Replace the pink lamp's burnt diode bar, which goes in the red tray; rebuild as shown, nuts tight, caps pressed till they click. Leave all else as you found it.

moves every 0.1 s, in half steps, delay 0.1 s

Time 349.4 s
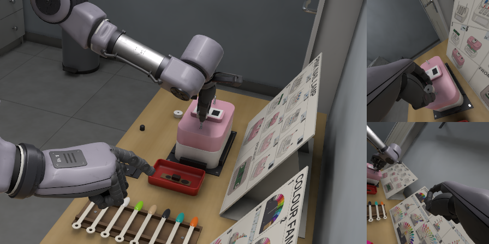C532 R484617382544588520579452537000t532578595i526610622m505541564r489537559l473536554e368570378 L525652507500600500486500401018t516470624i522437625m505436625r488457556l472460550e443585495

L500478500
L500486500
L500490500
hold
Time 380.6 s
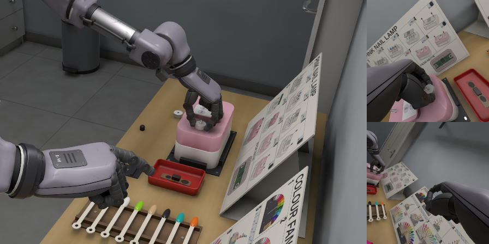C532 R484617382544588520579452537000t532578595i526610622m505541564r489537559l473536554e368570378 L524661507500600501407500537018t515470624i522436625m505438625r488457555l472460551e430580529

L499500502499600502500
L499500502499604502500
L499500502498606503500
L500500503498608503500
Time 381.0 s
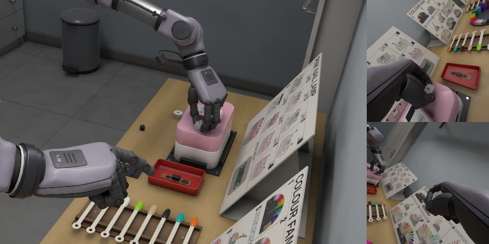C532 R484617382544588520579452537000t532578595i526610622m505541564r489537559l473536554e368570378 L524661507501600501457499590018t515470624i522436626m505438625r488457555l472460551e446579540

L500500503498608503500
L500500503499606502500t502475491m500511495
L502500501500610503500
L502500501500610503500t501476491i499515495
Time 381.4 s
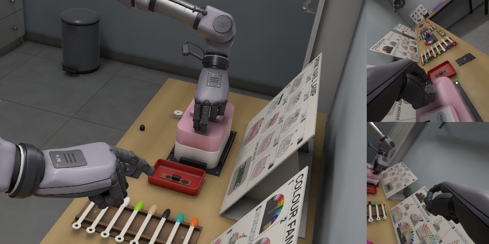C532 R484617382544588520579452537000t532578595i526610622m505541564r489537559l473536554e367570378 L525661507501600500545499589018t516470624i522436626m505438625r488457555l472460551e465580531

L500500500500604503500m500511496
L500500500502600501500t501477492
L501500498503594502500t502477492
L501500498503570502500i499514495
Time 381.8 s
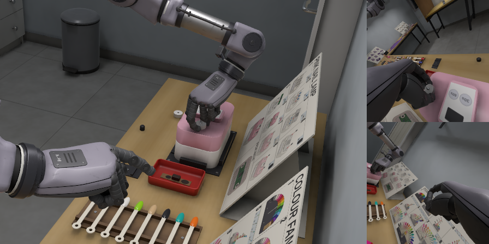C532 R484617382544588520579452537000t532578595i526610622m505541564r489537559l473536554e368570378 L525661507501600499590499543018t515470624i522436626m505437625r488457555l472460551e476581514

L501500498502546501500
L500500500502522501500t502478493m500510496
L501500498502508501500
hold
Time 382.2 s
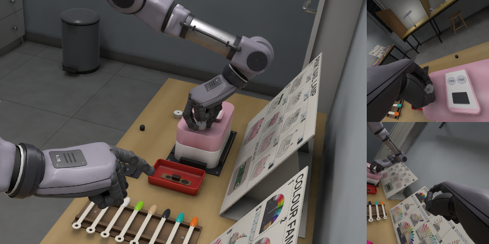C532 R484617382544588520579452537000t532578595i526610622m505541564r489537559l473536554e368570378 L525661507500600499599500515018t515470624i522436625m505438625r488457555l472460551e478581509

L500500500
Lt501484495i499509497m500507497
Lt500495499i500503499m500502499
L500500500500498500500t500501500i500499500m500499500
hold
L500500500500494500500m500499500
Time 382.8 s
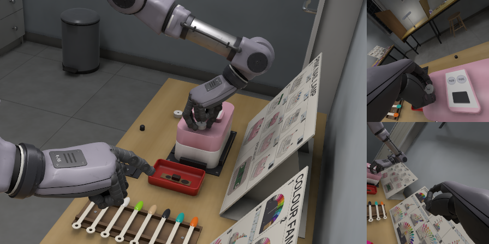C532 R484617382544588520579452537000t532578595i526610622m505541564r489537559l473536554e368570378 L525661507500600500599500516022t515472625i522434626m505436626r488457555l472460551e478581509

L500500500500482500500t500501500i500499500
L500500500500462500500t500503500i500497500m500497500
L499500502500436500500t500507500i501493500m500492500r500501503l500501503
L499500502500416500500t500505500i500495500r500503506l501502505
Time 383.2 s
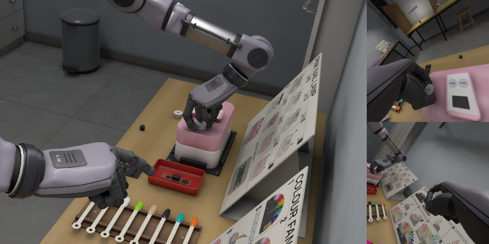C532 R484617382544588520579452537000t532578595i526610622m505541564r489537559l473536554e368569378 L525661507500600500590500543029t515476625i522431626m505432626r488458556l472460551e476581515

L499500502498402499500t500502500m500496500r500503507l501502506
L497500500498394499500r500501506l500501505
L496500502497392500500r500500504
L497500500497394500500r500500503l500500502
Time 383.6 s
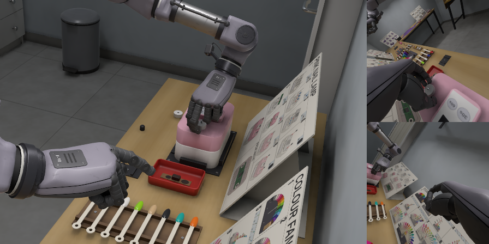C532 R484617382544588520579452537000t532578595i526610622m505541564r489537559l473536554e368569378 L524661507500600501545499589034t515478625i523428626m505428626r489460564l473462558e464580532

L498500499498394499500r500500502
L498500499497394498500
L498500499500392497500
L498500499500392497500
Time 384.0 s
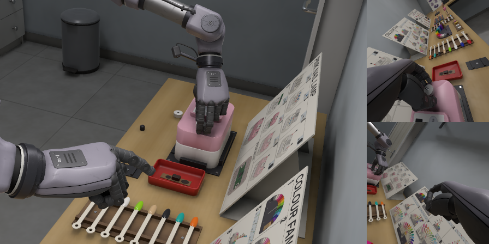C532 R484617382544588520579452537000t532578595i526610622m505541564r489537559l473536554e368569378 L524661508499600501468499595034t515478625i523428626m505428626r489460566l473462559e445578540

L498500496500396497500
L500500497500396497500
L500500497501404496500
L500500497502410497500
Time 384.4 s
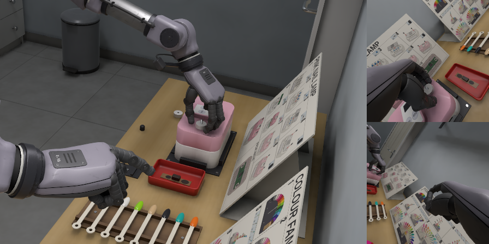C532 R484617382544588520579452537000t532578595i526610622m505541564r489537559l473536554e368570378 L524661507499600499407499537034t515478625i523428626m505428626r489460566l473462559e429581528

L501500496503412500500
L503498495501412498500
L502500497501410498500
L501500498503400500500
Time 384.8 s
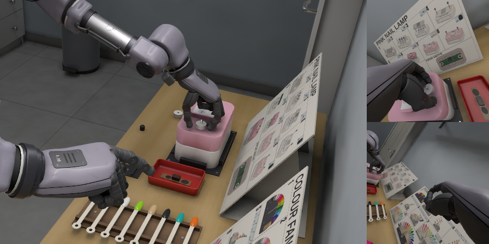C532 R484617382544588520579452537000t532578595i526610622m505541564r489537559l473536554e368570378 L524661507499600499402499480034t515478625i523428626m505428626r489460566l473462559e426583513

L502500497503396500500
L504500498503394500500
L503500500503392500500
L503498500503394502500
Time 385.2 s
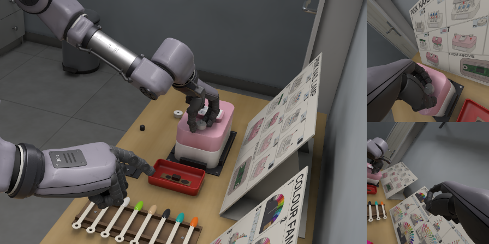C532 R484617382544588520579452537000t532578595i526610622m505541564r489537559l473536554e367570378 L524661507500600498444499417034t515478625i523428626m505429625r489460566l473462559e437585499

L500498500503394502500
L502498501502392501500
L503500500500396503500
L503498500500398503500
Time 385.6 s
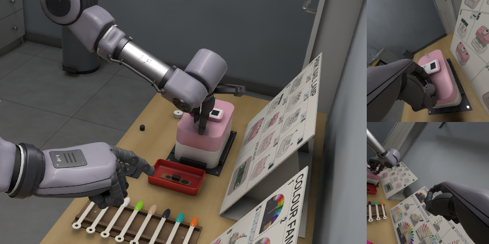C532 R484617382544588520579452537000t532578595i526610622m505541564r489537559l473536554e367570378 L525661507501600499530499405034t515478625i523428626m505429625r489460566l473462559e456585494

L500498500500412503500
L499498502500432503500
L502498501500454503500
L500498500500478503500
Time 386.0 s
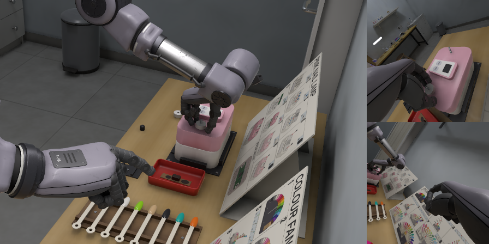C532 R484617382544588520579452537000t532578595i526610622m505541564r489537559l473536554e367570378 L525661507501600500573499432034t515478625i523428626m505429626r489460566l473462559e468583495

hold
hold
hold
L503500500t500497500i500504500m500503500
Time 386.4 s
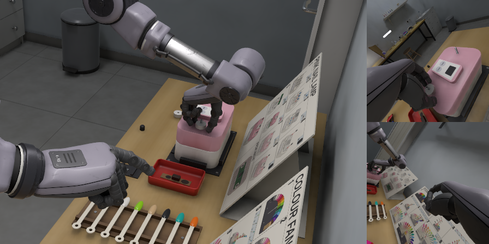C532 R484617382544588520579452537000t532578595i526610622m505541564r489537559l473536554e368570378 L525661507500600500575500434034t515478625i523428626m505429626r489460566l473462559e469583496

Lt500495500i499506500m500506500
L500500500500502500500t500495500i499506500
Lt500495500i499506500m500506500
Lt500495500i500502500m500505500
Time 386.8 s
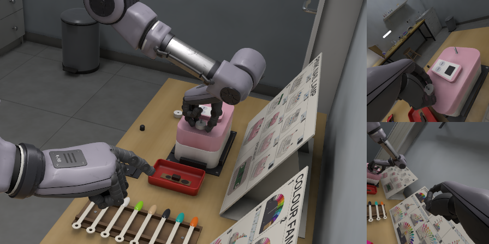C532 R484617382544588520579452537000t532578595i526610622m505541564r489537559l473536554e368570378 L525661507500600500574500433024t515473625i522434626m505434626r489460566l473462559e469583496

L501500498498504499500t500499499i500503499m500501499
L501500498498518499500t501489497i499508498m500505498r500500499l500500499
L500502500500536500500t502481494i499512496m500508496r500500497l500500497
L498500499500562500500t501481494i499512496m500509496
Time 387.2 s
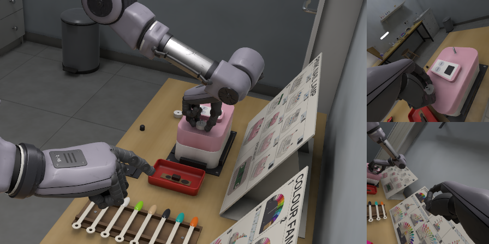C532 R484617382544588520579452537000t532578595i526610622m505541564r489537559l473536554e368570378 L525661507500600500568499426020t515471624i522435626m505437625r489460565l473462558e466584495

L498500499500584500500t501480493i499513496r500500497l500500498
L498500499500598500500t502478492i499514495m500509496r500500497l500500498
L498500499501604498500t502475491i499515495m500510496r500500497l500500498
L498500499501604498500t502474490i499516494m500511495r500500497l500500498
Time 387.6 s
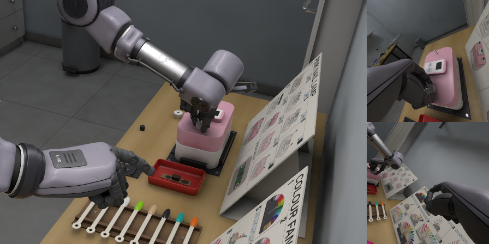C532 R484617382544588520579452537000t532578595i526610622m505541564r489537559l473536554e368570378 L525661507499600499510499401018t515470624i522435625m505437625r489460561l473462555e449585495

L498500499500606497500r500499497l500499498
L498500499500606497500r500499497l500499498
L497500500500606497500
L497500500498606499500
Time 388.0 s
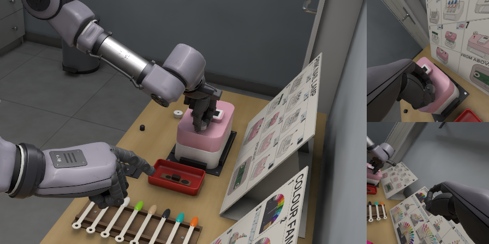C532 R484617382544588520579452537000t532578595i526610622m505541564r489537559l473536554e368570378 L525661507499600500436500423018t515470624i522435625m505437625r488459557l473461553e432584503

L497500500498604499500r500499499l500499499
L497500500498600499500
L497500500498592499500
L497500500498588499500t503475491r500499499l500499499
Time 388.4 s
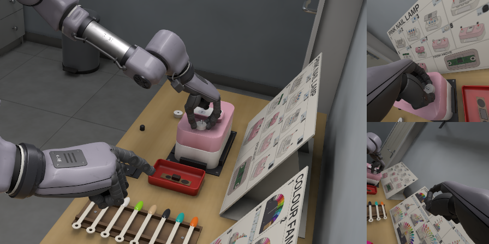C532 R484617382544588520579452537000t532578595i526610622m505541564r489537559l473536554e368570378 L524661507500600501401500488018t515469624i522435625m505437625r488458556l472460552e426582517

L499500502497588500500
L499500502497590500500
L499500502499596502500
L499500502499600502500
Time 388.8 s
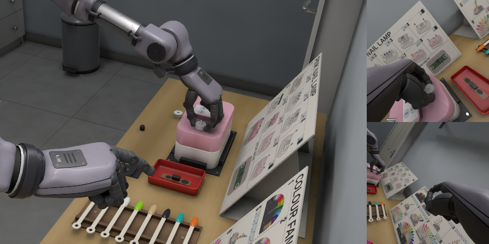C532 R484617382544588520579452537000t532578595i526610622m505541564r489537559l473536554e368570378 L524661507501600501415500553018t515469624i522435625m505437625r488457556l472460551e433580533

L500500500498602503500
L500500500498604503500
L500500500498606503500
L499500502498608503500
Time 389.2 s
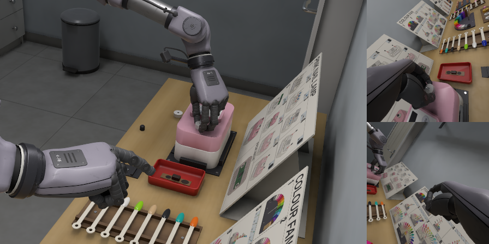C532 R484617382544588520579452537000t532578595i526610622m505541564r489537559l473536554e368570378 L524661507501600501476499597018t515470624i522436625m505437624r488457556l472460551e451579539

L499500502498606503500
L502500501499606502500
L502500501500606503500
L500500500502608504500
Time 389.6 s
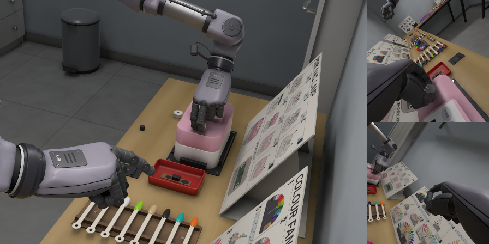C532 R484617382544588520579452537000t532578595i526610622m505541564r489537559l473536554e367570378 L525661507502600499561500579018t515470624i522436625m505438624r488457556l472460551e469581527

L500500500503602502500
L500498500502592501500
L500498500502568501500
L501498498503546502500
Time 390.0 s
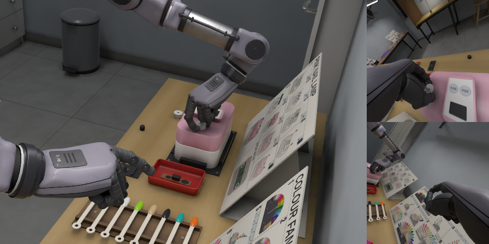C532 R484617382544588520579452537000t532578595i526610622m505541564r489537559l473536554e368570378 L525661507501600499597499525018t516470624i522436625m505438624r488457556l472460551e477581511

L501498498503524502500
L500498500502508501500
hold
hold
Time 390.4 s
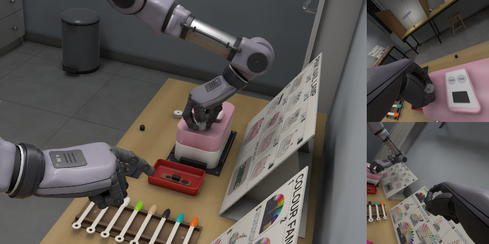C532 R484617382544588520579452537000t532578595i526610622m505541564r489537559l473536554e368570378 L525661507500600500599500515018t516470624i522436625m505438624r488457556l472460551e478581509

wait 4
Lt501482494i499511497m500507497
L502498501500498500500t500495498i500503499m500502499
Lt500501500i500499500m500499500
L502498501500496500500
L500498500500482500500
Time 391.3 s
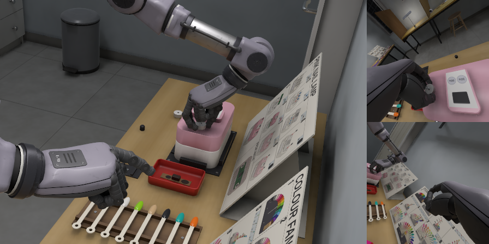C532 R484617382544588520579452537000t532578595i526610622m505541564r489537559l473536554e368570378 L525661507500600500599500516022t516472624i522434625m505436625r488457556l472460551e478581509

L499500502500464500500t500501500i500500499m500499500
L499500502500440500500t500503500i500497500m500497500
L499500502500418500500t500506500i501494500m500493500r500501503l500501503
L499500502498404499500r500502506l500501504
